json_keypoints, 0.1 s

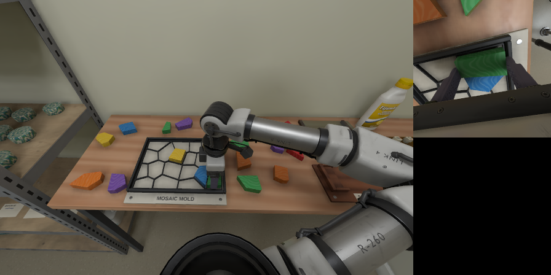R 540 47 45, 0 1 -100, -99 -16 -1, 80. Base. Camera 250 15 502, 69 13 -71, 19 -98 0
{"arm": {"points": [539.9, 46.3, 164.8, 589.7, 55.3, 45.1, 491.1, 38.9, 44.6]}, "base": [0.0, 0.0, 0.000]}

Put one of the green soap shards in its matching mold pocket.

{"arm": {"points": [539.6, 46.3, 158.5, 587.7, 54.9, 38.8, 492.9, 39.2, 38.2]}, "base": [-0.1, 0.1, 0.000]}
